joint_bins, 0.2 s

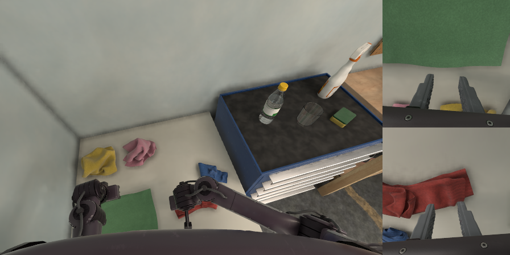R joints 14 16 -66 89 -41 -70 94, 301 25 863, 14 3 -99, -21 98 0, 34. L joints -27 -9 19 109 0 -68 -6, 318 327 884, 19 9 -98, -26 97 4, 38. Torso joints 943. Base. Head 0 54. Camera 126 1 1644, 58 0 -81, 0 -100 0

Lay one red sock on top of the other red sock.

132 124 122 126 122 130 117 79 128 128 128 128 128 128 128 87 128 128 128 128 128 128
